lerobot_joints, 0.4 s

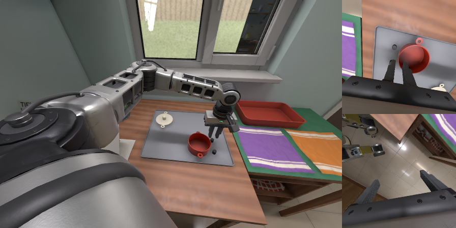R joints 137 62 -122 127 -68 86 -31, 330 -240 1075, 0 0 -100, 100 0 0, 110. L joints 86 37 -97 93 86 -81 95, 472 160 914, 0 0 -100, -62 78 0, 20. Torso joints 435. Base. Head 45 40. Camera 100 60 1318, 54 54 -64, 71 -71 0
{"right_j1.pos": 136.9, "right_j2.pos": 61.8, "right_j3.pos": -122.3, "right_j4.pos": 127.3, "right_j5.pos": -67.5, "right_j6.pos": 85.9, "right_j7.pos": -31.5, "right_grip.pos": 100, "left_j1.pos": 86.0, "left_j2.pos": 37.1, "left_j3.pos": -96.7, "left_j4.pos": 93.0, "left_j5.pos": 86.4, "left_j6.pos": -80.9, "left_j7.pos": 94.8, "left_grip.pos": 18, "t1.pos": 434.9, "forward.pos": 0.0, "left.pos": 0.0, "turn_left.pos": 0.0, "pan.pos": 45.0, "tilt.pos": 40.1}

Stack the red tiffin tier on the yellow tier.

{"right_j1.pos": 136.9, "right_j2.pos": 61.8, "right_j3.pos": -122.3, "right_j4.pos": 127.3, "right_j5.pos": -67.5, "right_j6.pos": 85.9, "right_j7.pos": -31.5, "right_grip.pos": 100, "left_j1.pos": 83.9, "left_j2.pos": 36.7, "left_j3.pos": -97.3, "left_j4.pos": 92.0, "left_j5.pos": 84.8, "left_j6.pos": -79.1, "left_j7.pos": 95.1, "left_grip.pos": 18, "t1.pos": 434.9, "forward.pos": 0.0, "left.pos": 0.0, "turn_left.pos": 0.0, "pan.pos": 45.0, "tilt.pos": 40.0}
